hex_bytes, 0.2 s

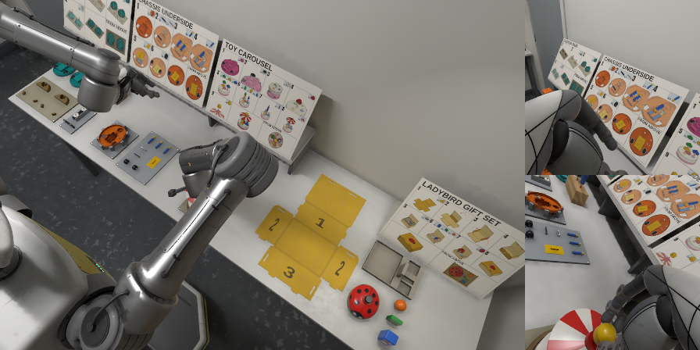R -182 1036 520, 1 100 -1, -19 1 98, 18, tips 16 33 134, 26 69 135, 7 67 135, -11 47 60. L -304 752 701, 54 79 30, 49 0 -87, 15, tips 15 -29 134, 16 -73 135, 7 -47 80, -11 -43 71. Base. Camera 2015, 4 88 48, 100 -4 0

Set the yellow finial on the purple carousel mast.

7F580D848800800800F73800800800800800800800800800800800800803803803800800800DB9800800800800800800800800800800800800800800800
